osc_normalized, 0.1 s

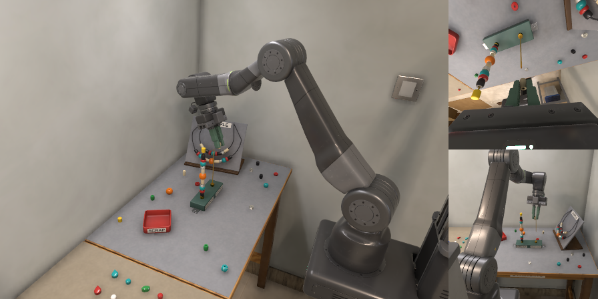R 572 -187 219, -41 11 -90, -25 -97 0, 12. Base. Camera 162 775 748, 33 -82 -47, -91 -40 5

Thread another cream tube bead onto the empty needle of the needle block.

[0.038, -0.015, -0.005, 0.000, 0.000, 0.000, 0.84, 0.000, 0.000, 0.000]
